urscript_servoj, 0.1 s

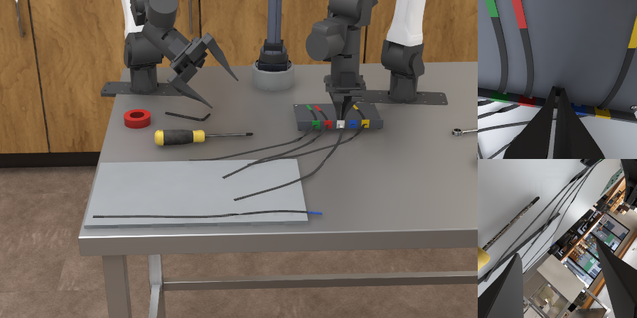R joints 27 -36 159 -1 62 29, 253 -93 81, 46 75 -47, -42 65 63, 75. L joints 38 -8 133 48 97 45, 226 156 19, 17 2 -98, -12 99 0, 6. Camera 1754 105 754, -87 -9 -48, -10 99 -1
servoj([0.4652, -0.6211, 2.7682, -0.0113, 1.0854, 0.5118]) # right
rq_move(0) # right
servoj([0.6683, -0.1375, 2.3163, 0.8367, 1.6920, 0.7829]) # left
rq_move(235) # left

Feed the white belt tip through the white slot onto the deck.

servoj([0.6766, -0.1491, 2.3201, 0.8438, 1.6928, 0.7940]) # left
rq_move(240) # left
